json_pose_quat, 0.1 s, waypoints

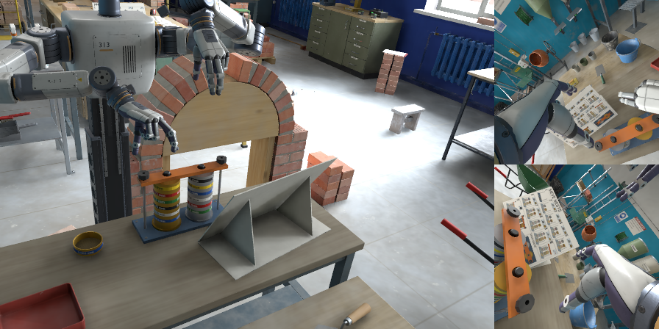R 590 -44 319, 39 2 -92, 64 72 29, 96, tips 15 -12 123, 23 106 124, 6 106 125, -10 40 67, -21 39 60. L 596 99 496, 0 0 -100, -100 0 0, 96, tips 15 12 123, 23 -106 124, 6 -106 125, -10 -40 66, -21 -39 60. Base. Camera 1554 -395 856, -72 50 -49, 52 85 10
{"right": {"position": [0.590, -0.044, 0.319], "rotation": [0.180, 0.368, 0.908, 0.085], "gripper": 0.096, "thumb": [0.015, -0.012, 0.123], "index": [0.023, 0.106, 0.124], "middle": [0.006, 0.106, 0.125], "ring": [-0.010, 0.040, 0.067], "little": [-0.021, 0.039, 0.060]}, "left": {"position": [0.596, 0.099, 0.496], "rotation": [0.001, 0.708, -0.707, 0.000], "gripper": 0.096, "thumb": [0.015, 0.012, 0.123], "index": [0.023, -0.106, 0.124], "middle": [0.006, -0.106, 0.125], "ring": [-0.010, -0.040, 0.066], "little": [-0.021, -0.039, 0.060]}, "base": [0.000, 0.000, 0.000]}

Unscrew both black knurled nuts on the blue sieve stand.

{"right": {"position": [0.571, -0.049, 0.309], "rotation": [0.114, 0.419, 0.899, 0.055], "little": [-0.021, 0.039, 0.059]}, "left": {"position": [0.595, 0.099, 0.497], "little": [-0.021, -0.039, 0.059]}}
